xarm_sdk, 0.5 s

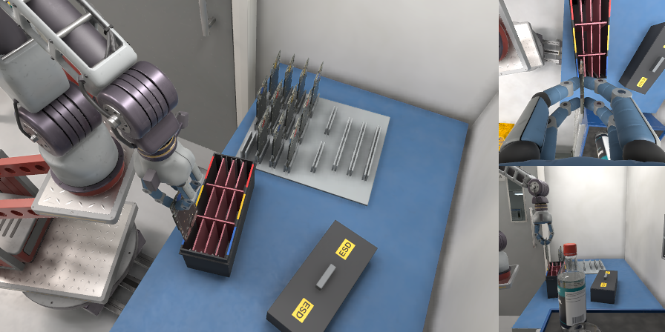R 583 -146 289, 5 0 -100, 99 -14 5, 0, tips 18 -8 146, 18 8 147, -18 8 146, -18 -8 146. Base. Camera 763 -469 916, -8 54 -84, 99 14 0
arm.set_servo_cartesian([583.1, -146.1, 288.8, 177.3, -0.6, 82.1])
arm.set_gripper_position(0)
arm.move_thumb(18.4, -7.6, 146.4)
arm.move_index(18.4, 8.4, 146.5)
arm.move_middle(-18.4, 8.3, 146.0)
arm.move_ring(-18.4, -8.0, 145.9)
base.move(0.0, 0.0, 0.0)

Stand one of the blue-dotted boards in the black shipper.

arm.set_servo_cartesian([584.0, -146.7, 204.9, 177.1, -0.6, 82.2])
arm.move_thumb(18.4, 5.9, 139.4)
arm.move_index(18.4, -12.5, 135.6)
arm.move_middle(-18.4, -10.3, 136.3)
arm.move_ring(-18.4, 10.5, 136.2)
